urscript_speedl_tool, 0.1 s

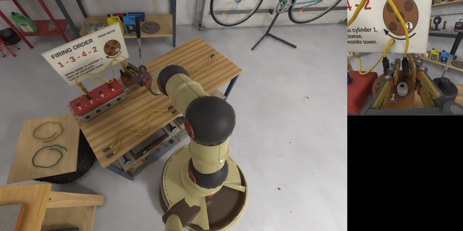R -295 784 779, -72 11 69, 69 -1 72, 24. Base. Camera 960, 0 88 47, 100 0 0

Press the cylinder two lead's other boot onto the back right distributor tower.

speedl(in_tool([0.000, 0.000, 0.000, 0.00, 0.00, 0.00]), a=5)
rq_move(204)
set_base([0.000, 0.000, 0.00])
